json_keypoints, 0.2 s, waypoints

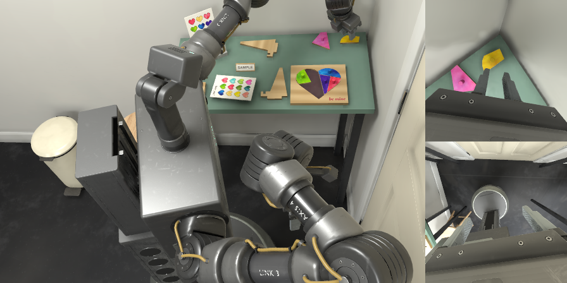R 276 -155 257, 0 0 -100, 0 -100 0, 110. L 664 531 64, 31 15 -94, 45 -89 0, 30. Base. Camera 173 -572 1152, -4 57 -82, 98 -14 -15
{"right": {"points": [275.7, -155.1, 377.4, 275.8, -90.0, 257.5, 275.9, -220.0, 257.3]}, "left": {"points": [627.4, 513.3, 176.5, 675.2, 509.0, 63.7, 652.8, 553.4, 63.5]}, "base": [0.0, 0.0, 0.000]}

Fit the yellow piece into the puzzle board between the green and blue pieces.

{"right": {"points": [275.7, -155.4, 377.5, 275.7, -90.1, 257.7, 275.8, -220.1, 257.4]}, "left": {"points": [648.1, 526.3, 175.9, 696.5, 531.1, 63.4, 666.8, 571.0, 63.3]}}
